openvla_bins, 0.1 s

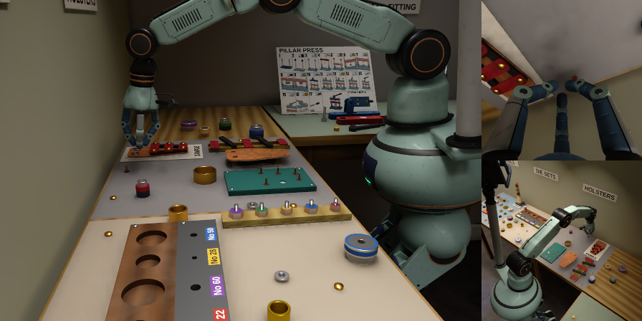R -267 -50 1051, -12 94 33, -73 14 -66, 14, tips 0 -15 147, 13 7 146, -13 8 147. Base. Camera 379, 0 -94 -33

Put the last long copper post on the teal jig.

121 136 125 127 128 129 26 128 128 128 128 128 128 128 128 128 128 128 128
